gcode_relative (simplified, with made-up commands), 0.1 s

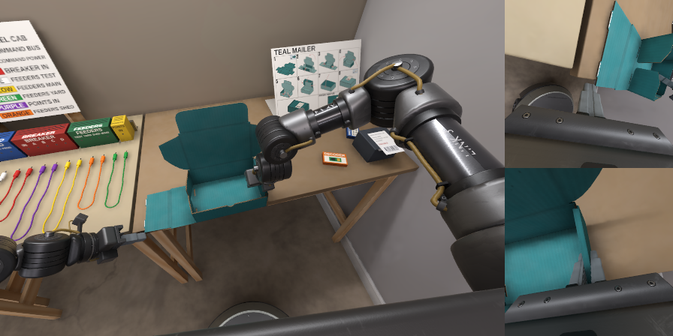R 532 -79 46, 45 7 -89, 15 -99 0, 9. L 397 296 3, 40 -56 -73, 11 -76 64, 0. Base. Camera 127 -8 611, 63 -7 -77, -11 -99 0

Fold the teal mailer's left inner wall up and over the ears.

T1 G91 G1 X0.0 Y0.0 Z0.0 A0.0 B0.0 C0.0 S4.9
T2 G91 G1 X3.7 Y-3.1 Z11.9 A0.0 B0.0 C0.0 S0.1
